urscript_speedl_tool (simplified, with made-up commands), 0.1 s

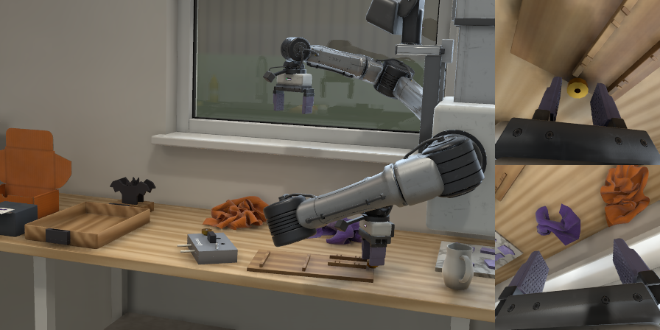R 141 188 2083, -1 100 0, -77 -1 64, 94. L 342 540 1744, 0 100 0, -19 0 98, 44. Base. Camera 577, 1 17 98, 100 -3 0

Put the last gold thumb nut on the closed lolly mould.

right: speedl(in_tool([0.000, 0.000, 0.000, 0.00, 0.00, 0.00]), a=5)
right: rq_move(0)
left: speedl(in_tool([0.000, 0.001, 0.029, 0.00, 0.00, 0.00]), a=5)
left: rq_move(136)
set_base([0.000, 0.000, 0.00])
